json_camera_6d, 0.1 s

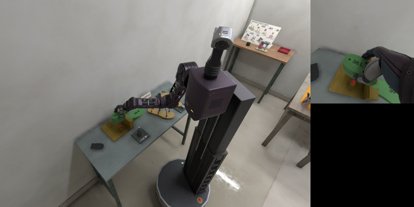R -274 87 1264, -36 81 46, -58 -58 57, 47, tips 13 11 104, 19 72 105, 5 70 105, -8 36 47, -18 35 43. Base. Camera 1939, 2 -72 -70
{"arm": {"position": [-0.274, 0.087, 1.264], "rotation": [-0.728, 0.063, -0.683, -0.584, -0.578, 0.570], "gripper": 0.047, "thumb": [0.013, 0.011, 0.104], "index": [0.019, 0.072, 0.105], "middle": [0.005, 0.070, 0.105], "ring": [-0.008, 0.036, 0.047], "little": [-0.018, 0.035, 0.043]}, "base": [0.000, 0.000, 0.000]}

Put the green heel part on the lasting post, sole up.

{"arm": {"position": [-0.223, 0.094, 1.254], "rotation": [-0.705, 0.085, -0.704, -0.619, -0.560, 0.551], "gripper": 0.033, "thumb": [0.015, 0.039, 0.098], "index": [0.018, 0.058, 0.104], "middle": [0.005, 0.054, 0.102], "ring": [-0.008, 0.035, 0.047], "little": [-0.018, 0.034, 0.044]}, "base": [0.000, 0.000, 0.000]}
